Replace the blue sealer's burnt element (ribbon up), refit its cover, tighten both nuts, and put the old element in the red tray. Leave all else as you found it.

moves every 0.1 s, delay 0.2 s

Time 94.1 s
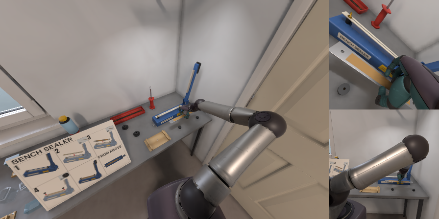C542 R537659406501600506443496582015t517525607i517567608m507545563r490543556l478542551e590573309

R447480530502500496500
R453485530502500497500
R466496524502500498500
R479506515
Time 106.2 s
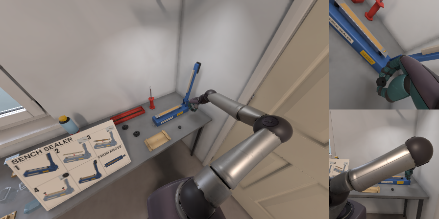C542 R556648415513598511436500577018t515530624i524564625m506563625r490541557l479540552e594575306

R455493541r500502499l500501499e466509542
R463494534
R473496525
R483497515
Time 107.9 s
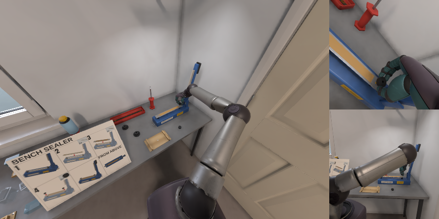C542 R535651435513598511436500577018t515530624i524564625m506563625r490543556l478542550e577581329

hold
hold
hold
Rt500508498i499495499m500496499
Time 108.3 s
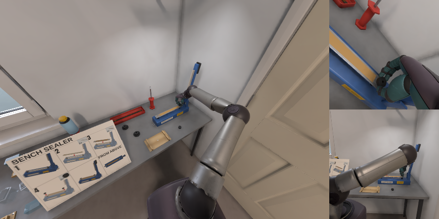C542 R535653435513598511436500577018t515530624i524564625m506563625r490543556l478542550e577582329

Rt500503500i500498500m500499500
Rt500499500i500501500m500501500
Rt500497500i500503500m500503500
Rt500495499i500505499m500505499
Rt500491500i500509500m500509500r500498504l500498504
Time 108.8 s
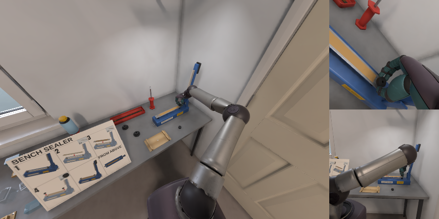C542 R535653435513598511436500577021t515529625i524565626m506565626r490543556l478542550e577582329

Ri500507500r500499504l500499503
Ri500504500r500498507l501498506
Rm500501500l501499503
Rr500500504l500500502
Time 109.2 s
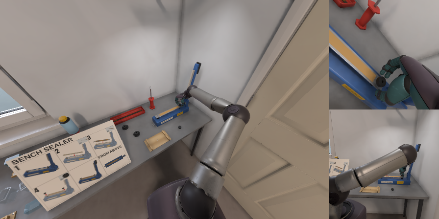C542 R535653435513598511436500577038t515520625i524574626m506573625r490541559l478540553e577582329

R499500499499500499500r500500502l500500502
R498502501496502494500r500500502l501499503
R496504503492503488500
R494505505489504484500r500500501l500500502
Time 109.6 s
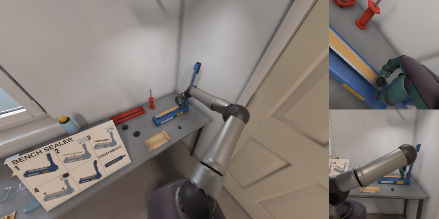C542 R535653435514598511436501577040t515519625i524574625m506574625r490541564l478539557e577582329

R494505505488504483500r500500501
R496503503491503487500
hold
hold
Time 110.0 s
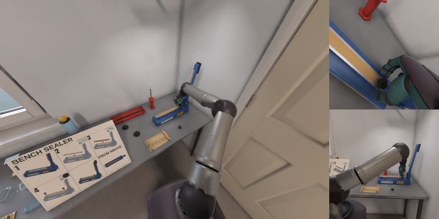C542 R534655436530595498441520578040t515519625i524574625m506574625r490540566l478539560e566580335

hold
hold
R488499500
R478499501e489503506
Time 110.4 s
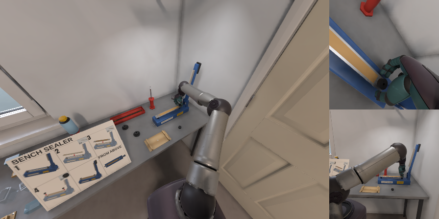C542 R534656437534594495443525578040t515519625i524574625m506574625r490540566l478539560e562580337

R473499507e483507510
R477499513e481513513
R487499521t501505499e479519516
R499499524t499508499e482523516
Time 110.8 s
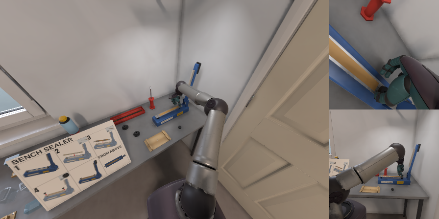C542 R528656438534594495443525578045t515514625i524574625m506574625r490540566l478539560e559581339

R514499521t497508499e491521510
R525500512t495506499
R526500498t498501500
R522499487t499498500
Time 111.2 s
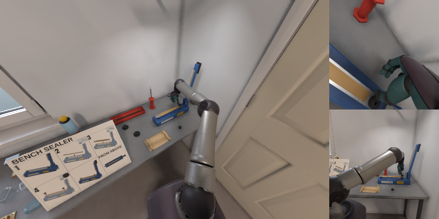C542 R528655445534594495443525578036t516523624i524574625m506574625r490540566l478539560e553587343

R511499478t500495501
R500500474t501492501
R486500477t502492502
R476500485t505493501
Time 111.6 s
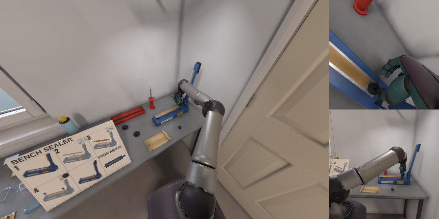C542 R534655442534594495443525578034t511525623i524574625m506574625r490540566l478539560e558586341

R473500498t506497501
R476500510t506501500
R486499520t505505500
R498499524t502508499
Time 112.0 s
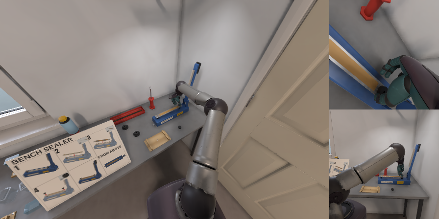C542 R528656438534594495443525578047t514512625i524574625m506574625r490540566l478539560e559581339

R513499520t499510499
R523500512t494509499
R527500499t492505500e515504497
R524500487t493500500e522494490
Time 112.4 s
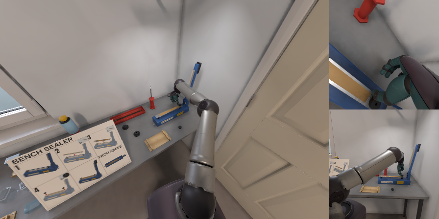C542 R528655445534594495443525578038t522521624i524574625m506574625r490540566l478539560e553587343

R512499478t495496501e523485485
R500500474t498492501e517481485
R486500477t501490501e507483490
R477500485t505491501e497489496
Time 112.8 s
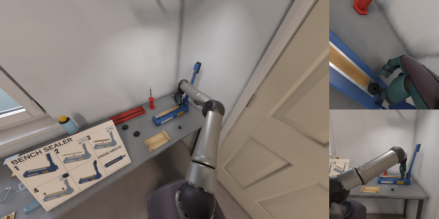C542 R534655442534594495443525578031t511528623i524574625m506574625r490540566l478539560e558586341

R473500497t507495501e487499505
R475499510t507500500e480508511
R485499520t506505500e478517515
R498499524t503509500e481522516
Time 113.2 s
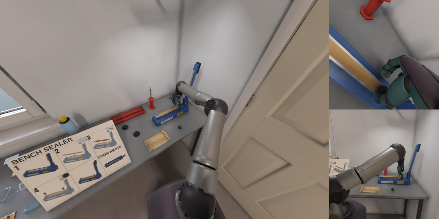C542 R529656438535594495443525578048t513511625i524574625m506574625r490540566l478539560e559581339

R512499520t499511499e491521511
R523499513t494511499
R527500500501500499500t492506499
R524500487t493500500
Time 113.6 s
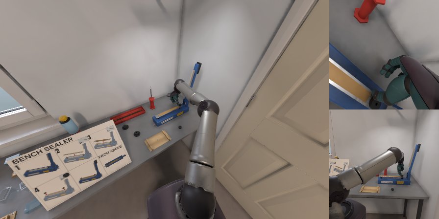C542 R528656445534594495443525578038t522521624i524574625m506574625r490540566l478539560e553587343

R512500478t496497501
R500500474t498493501
R486500477t501492502
R476500484t504492501
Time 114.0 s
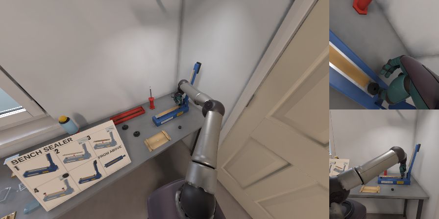C542 R534656442535594496443525578032t511527623i524574625m506574625r490540566l478539560e558586341

R472500497t507495501
R474499510t508500500
R485499520t506505500
R498499524t503509500
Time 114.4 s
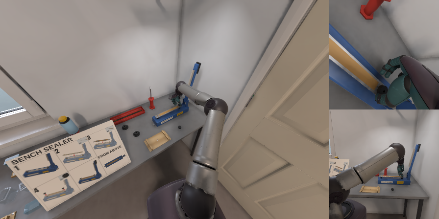C542 R529656438535594496443525578047t513512625i524574625m506574625r490540566l478539560e559581339

R513499520t499510499
R523500513t495510499
R526500499t492505499e515505497
R523500487t493500500
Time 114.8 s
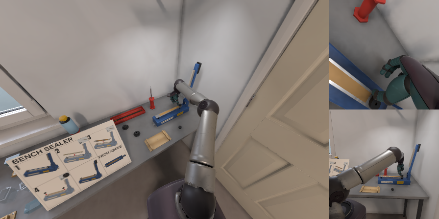C542 R528656445535594495443525578038t522521624i524574625m506574625r490540566l478539560e553586343

R513499476t495496501
R505499471t498492502
R498500476t501491502
R496500485t504492501
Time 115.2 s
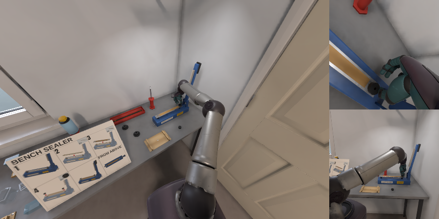C542 R535656441535594496443525578032t511527623i524574625m506574625r490540566l478539560e558586341

R498500494
Rt502499500
Rt501501500
hold
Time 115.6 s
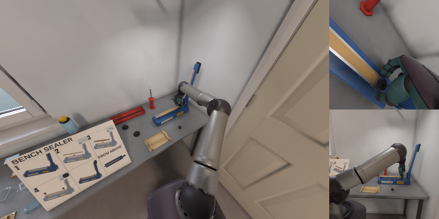C542 R534656437535594496443525578041t514518625i524574625m506574625r490540566l478539560e562581338

R493499499
R482499498
R475499502
R474499509
R482499518t501503499
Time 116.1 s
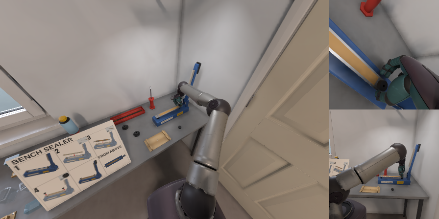C542 R532656437535594495443525578040t515519625i524574625m506574625r490540566l478539560e561581338

R493499525t500506499
R508499524t499507499
R521499518
R526499506t498501500
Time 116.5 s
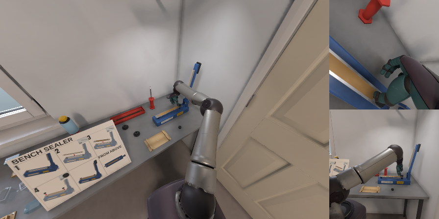C542 R526656441535594495443525578042t518517625i524574625m506574625r490540566l478539560e554584342

R525499493t499499500
R517499481t499496501e524489487
R505499474e522482484
R491499474500500501500t502495501
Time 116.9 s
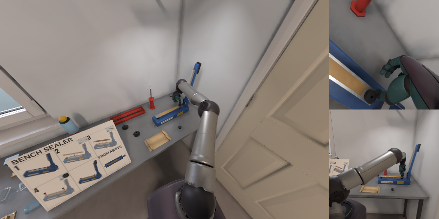C542 R533656445535594495443525578036t514523624i524574625m506574625r490540566l478539560e555588343

R479500480
R473500491t505498500
R473500505t505501500
R480500516t504504500
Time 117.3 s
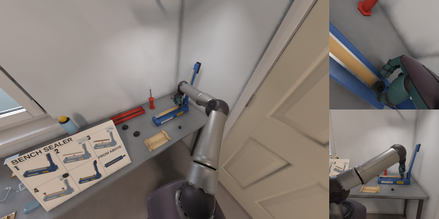C542 R532656438535594496443525578042t512517625i524574625m506574625r490540566l478539560e560582338

R492499524t502507499
R507499524t500506499
R520499518t498505499
R526500506t497502500
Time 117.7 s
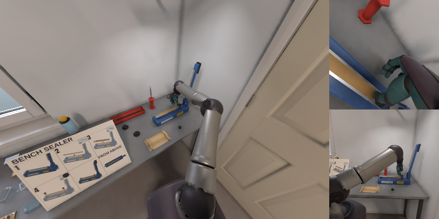C542 R526656441534594495443525578042t519517625i524574625m506574625r490540566l478539560e555584342

R525499492t497499500
R518499481
R506499473t498494501e522481484
R498499473502499503500t500492501
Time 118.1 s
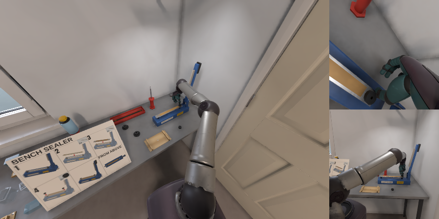C542 R532656445534594495443525578033t516526623i524574625m506574625r490540566l478539560e555588343

R497497478506498509500t502492501
R500494484508491512500t505495501
R503492491506480512500t503499501
R503493494503470509500t501502500
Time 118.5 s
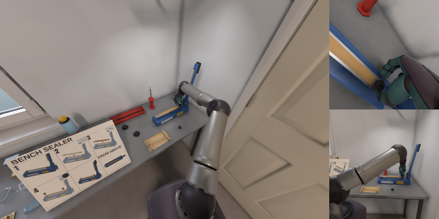C542 R534656438531595498441521578041t513518624i524574625m506574625r490540566l478539560e563582337

R502496496502465508500
R503497496501463507500
R503497496501463507500
R503498496501462506500
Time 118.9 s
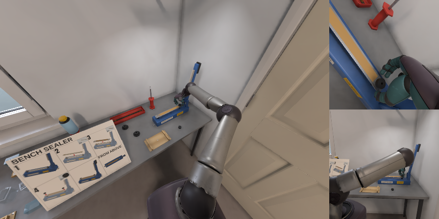C542 R534654436519598509420510560040t515519625i524574625m506574625r490540566l478539560e574588334

R502500497501462506500
R502501497501468505500
hold
hold
